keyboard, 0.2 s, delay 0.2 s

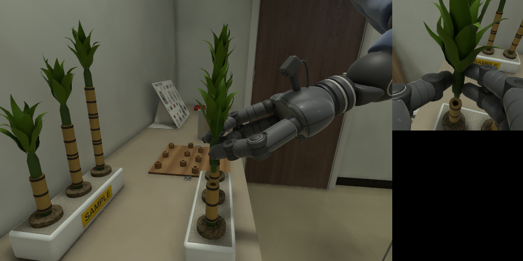R 41 120 305, -91 42 -6, -7 0 100, 10, tips 0 -17 176, 15 15 178, -15 17 178. Base. Camera 344, 0 29 96, 100 -1 0

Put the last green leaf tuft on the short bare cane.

> f7 x10
